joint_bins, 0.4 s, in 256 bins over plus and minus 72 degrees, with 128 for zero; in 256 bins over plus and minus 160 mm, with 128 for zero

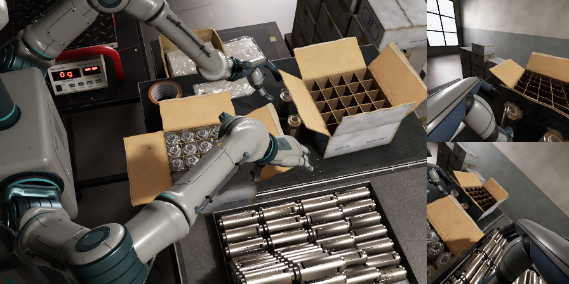R joints 147 44 38 108 85 53 -150, 576 -166 241, 0 0 -100, 98 17 0, 93, tips 15 -10 122, 21 103 119, 4 105 123, -13 105 119, -28 101 98. L joints 131 3 7 96 23 28 23, 703 163 116, 54 -46 -71, -65 -76 -1, 66, tips 15 -7 122, 24 -88 123, 6 -88 122, -9 -31 78, -19 -33 70. Torso joints 776. Camera 279 -681 1147, 16 56 -81, 96 -28 0

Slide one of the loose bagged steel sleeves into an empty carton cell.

128 128 128 128 128 128 128 255 128 128 128 128 128 128 128 128 128 128 128 128 128 128 128 125 127 128 125 128 129 128 174 128 124 128 128 131 128 128 131 128 128 128 128 128 128 128 128
